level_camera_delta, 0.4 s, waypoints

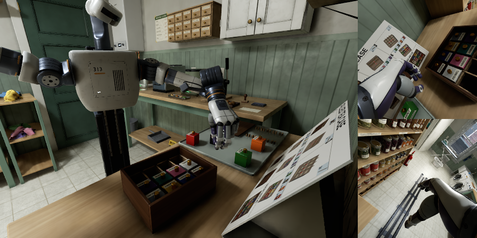R -495 21 318, 0 100 0, -57 0 -82, 96, tips 15 -12 123, 21 106 124, 4 106 125, -13 107 122, -28 104 102. L 120 246 480, 0 100 -1, -23 1 97, 16, tips 15 -31 124, 24 -63 125, 6 -63 125, -10 -41 66, -21 -39 59. Base. Camera 376, 0 32 95, 100 1 0

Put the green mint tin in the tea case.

R500500500500500500500 L612527562500500500499t500500500i500500500m500500500r500500500l500500500 B500500500
